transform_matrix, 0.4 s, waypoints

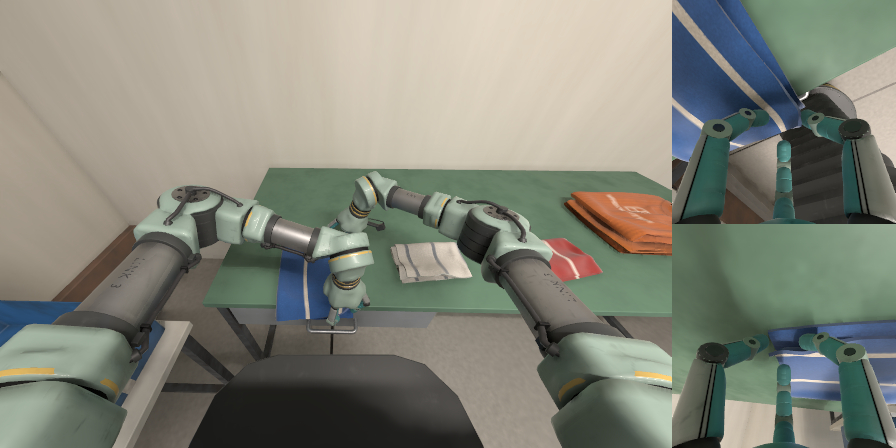R 635 -17 830, 15 31 -94, -82 57 6, 40, tips 0 -28 146, 24 14 147, -24 14 147. L 392 -16 827, 6 3 -100, -1 -100 -3, 40, tips 0 28 147, 24 -14 147, -24 -14 146. Base. Head 0 42. Camera 111 0 1377, 74 0 -67, 0 -100 0
right matrix: -0.559 -0.816 0.148 0.635 -0.758 0.575 0.309 -0.017 -0.337 0.061 -0.940 0.830; gripper: 0.040; thumb: 0.000 -0.028 0.146; index: 0.024 0.014 0.147; middle: -0.024 0.014 0.147
left matrix: 0.998 -0.012 0.063 0.392 -0.015 -0.999 0.033 -0.016 0.062 -0.034 -0.997 0.827; gripper: 0.040; thumb: 0.000 0.028 0.147; index: 0.024 -0.014 0.147; middle: -0.024 -0.014 0.146
base: 0.000 0.000 0.000
head: 0.001 0.733

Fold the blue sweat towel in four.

right matrix: -0.545 -0.826 0.145 0.632 -0.768 0.561 0.310 -0.078 -0.337 0.057 -0.940 0.841; index: 0.024 0.015 0.147; middle: -0.025 0.014 0.147
left matrix: 0.997 -0.012 0.073 0.392 -0.014 -1.000 0.023 -0.070 0.073 -0.024 -0.997 0.838; thumb: 0.000 0.028 0.146; middle: -0.024 -0.014 0.147
